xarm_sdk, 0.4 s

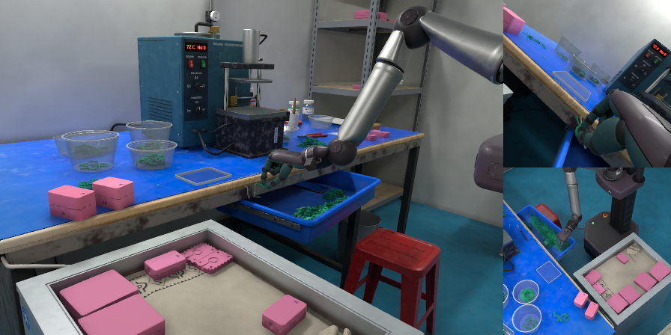R 652 167 127, 49 13 -86, 83 25 51, 0, tips 15 36 125, 16 57 126, 6 44 67, -10 42 59, -21 41 54. Camera -39 904 466, 69 -67 -28, -69 -72 4
arm.set_servo_cartesian([652.1, 167.5, 127.3, 149.6, 0.7, 106.5])
arm.set_gripper_position(0)
arm.move_thumb(14.7, 36.4, 124.8)
arm.move_index(15.8, 56.7, 126.3)
arm.move_middle(6.3, 44.2, 66.6)
arm.move_ring(-9.7, 42.0, 59.3)
arm.move_little(-21.4, 40.6, 53.6)

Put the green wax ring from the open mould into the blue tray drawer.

arm.set_servo_cartesian([667.0, 73.1, 69.8, 156.2, -0.2, 95.8])
arm.move_thumb(15.4, 42.9, 122.8)
arm.move_index(16.8, 50.2, 124.3)
arm.move_middle(6.3, 44.2, 67.7)
arm.move_ring(-9.7, 41.0, 60.3)
arm.move_little(-21.4, 40.6, 54.7)
